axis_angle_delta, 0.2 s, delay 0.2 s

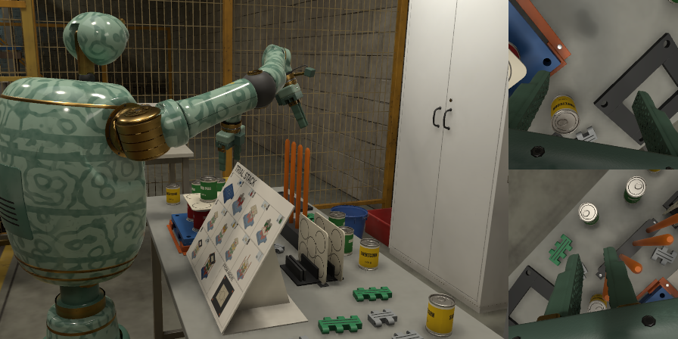R 635 -226 356, 21 -37 -91, -87 -48 -1, 22. L 575 33 203, 17 22 -96, 95 23 22, 82. Base. Camera -536 -1136 563, 70 67 -23, 69 -72 1

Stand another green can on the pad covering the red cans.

right position: 0.0 0.0 0.0
left position: 4.1 3.8 -1.5; rotation: 0.29 -0.09 -0.95 23.3
base: 0.0 0.0 0.0
